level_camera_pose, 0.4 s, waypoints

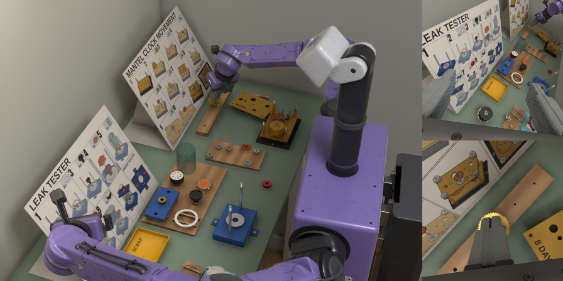R 7 1390 1822, -22 91 34, 84 0 55, 1. L -269 1117 1032, 2 50 87, 98 -16 7, 94. Base. Camera 1461, 0 66 75, 100 0 0
R502847705478591534584500555001 L433779508502550587598484507094 B500500500

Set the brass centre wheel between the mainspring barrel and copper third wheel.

R504832704478591535584500554000
